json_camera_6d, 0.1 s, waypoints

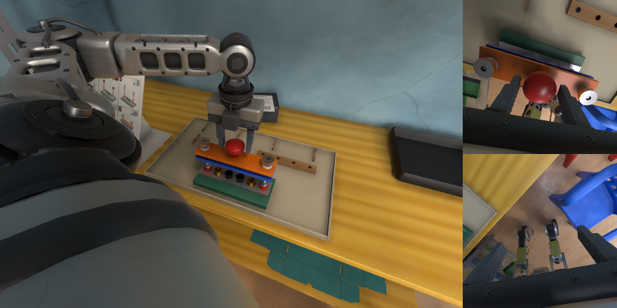R 337 87 167, 0 71 70, 60 56 -57, 110. L 9 -23 516, 0 71 71, 95 22 -22, 57. Base. Head 53 45. Camera 511, 0 -71 -70
{"right": {"position": [0.337, 0.087, 0.167], "rotation": [0.800, -0.421, 0.427, 0.600, 0.562, -0.570], "gripper": 0.110}, "left": {"position": [0.009, -0.023, 0.516], "rotation": [0.308, -0.671, 0.674, 0.951, 0.217, -0.219], "gripper": 0.057}, "base": [0.000, 0.000, 0.000], "head": [0.927, 0.778]}

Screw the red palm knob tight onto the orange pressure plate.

{"right": {"position": [0.337, 0.088, 0.167], "rotation": [0.800, -0.421, 0.427, 0.600, 0.562, -0.570], "gripper": 0.110}, "left": {"position": [0.009, -0.024, 0.516], "rotation": [-0.284, -0.675, 0.681, 0.959, -0.202, 0.200], "gripper": 0.057}, "base": [0.000, 0.000, 0.000], "head": [0.923, 0.778]}
